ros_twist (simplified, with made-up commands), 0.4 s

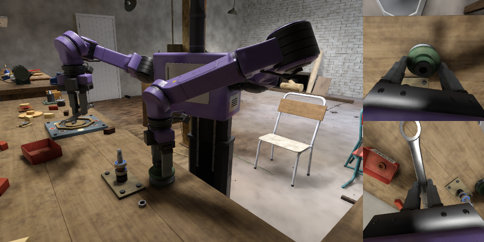R 442 -234 181, 0 0 -100, -57 82 0, 19. L 405 82 48, 1 0 -100, 52 85 0, 72. Base. Camera 874 454 379, -80 -51 -30, -54 84 -1

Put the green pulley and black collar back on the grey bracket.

right_twist: {linear: {x: 0.000, y: 0.000, z: 0.000}, angular: {x: 0.00, y: 0.00, z: 0.00}}
right_gripper: {position: 0.001}
left_twist: {linear: {x: 0.000, y: 0.000, z: -0.001}, angular: {x: 0.00, y: 0.00, z: 0.00}}
left_gripper: {position: 0.032}
cmd_vel: {linear: {x: 0.000, y: 0.000}, angular: {z: 0.000}}
